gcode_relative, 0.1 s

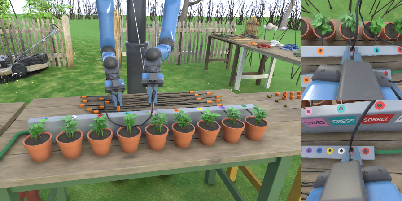R 579 -180 87, 65 10 -75, 16 -99 0, 12. L 700 -35 152, 65 -12 -75, -18 -98 0, 12. Base. Camera 1506 -200 518, -90 18 -40, 18 98 2

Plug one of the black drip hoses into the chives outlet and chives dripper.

T1 G91 G1 X0.1 Y0.0 Z-1.2 A0.3 B-0.2 C0.0 S0.3
T2 G91 G1 X0.1 Y0.4 Z-1.1 A-0.3 B0.0 C0.0 S0.0
